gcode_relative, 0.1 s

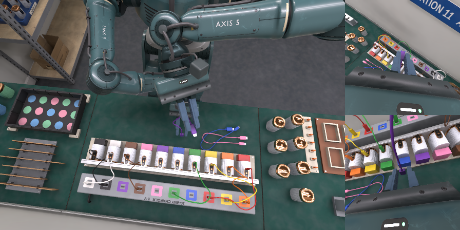R 410 71 86, 79 1 -61, 1 -100 -1, 25. L 472 88 407, 68 34 -65, 44 -90 0, 11. Base. Camera 606 63 825, -34 -5 -94, -13 99 -1

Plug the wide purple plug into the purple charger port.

T1 G91 G1 X0.0 Y0.0 Z0.0 A0.0 B0.0 C0.0 S0.0
T2 G91 G1 X0.0 Y0.0 Z0.0 A0.0 B0.0 C0.0 S0.0
